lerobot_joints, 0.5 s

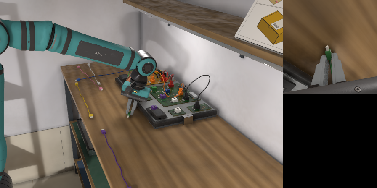R joints 19 5 108 8 80 -57, 613 -153 20, -16 20 -97, -57 78 26, 9. Base. Camera -136 -1011 616, 63 66 -41, 72 -69 -1
{"j1.pos": 18.6, "j2.pos": 4.9, "j3.pos": 107.9, "j4.pos": 8.2, "j5.pos": 80.0, "j6.pos": -57.0, "grip.pos": 8, "forward.pos": 0.0, "left.pos": 0.0, "turn_left.pos": 0.0}

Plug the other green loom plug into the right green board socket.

{"j1.pos": 15.8, "j2.pos": 2.5, "j3.pos": 105.0, "j4.pos": 13.1, "j5.pos": 78.9, "j6.pos": -62.4, "grip.pos": 0, "forward.pos": 0.1, "left.pos": 0.0, "turn_left.pos": 0.0}
